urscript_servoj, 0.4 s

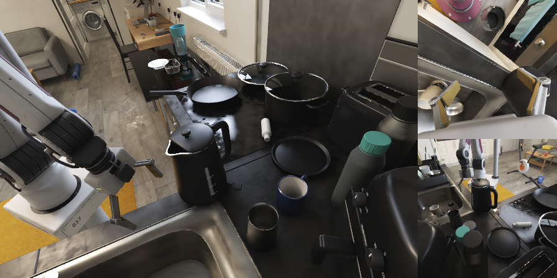R joints 0 5 132 18 31 -17, 415 42 52, 23 16 -96, -4 99 16, 144. Camera 765 -194 564, -36 67 -65, 92 38 -12
servoj([0.0068, 0.0809, 2.2998, 0.3196, 0.5455, -0.2891])
rq_move(0)

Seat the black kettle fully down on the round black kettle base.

servoj([-0.2049, -0.0149, 2.4825, 0.8536, 0.1961, -0.5794])
